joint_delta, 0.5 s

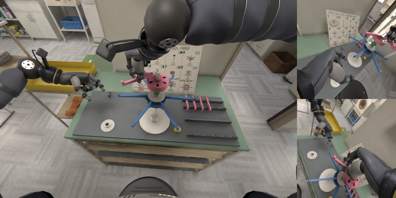R joints 115 24 -89 119 78 -74 70, 434 35 362, 5 -1 -100, 86 51 4, 3, tips 16 37 124, 24 56 125, 5 54 125, -10 43 56, -22 42 51. L joints 47 66 -44 99 122 -68 16, 466 219 249, -50 -67 -55, -86 45 22, 39, tips 15 -10 124, 15 -84 125, 7 -43 74, -10 -40 66, -22 -39 59. Torso joints 722. Base. Head 0 51. Camera 126 0 628, 63 0 -78, 0 -100 0

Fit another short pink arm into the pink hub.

R485508500499500518477497t500514495i498494498m500492496r500500500l500500500 L500501500501500500500501t500499500i500500500m500499500r499500500l500500500 B500500500
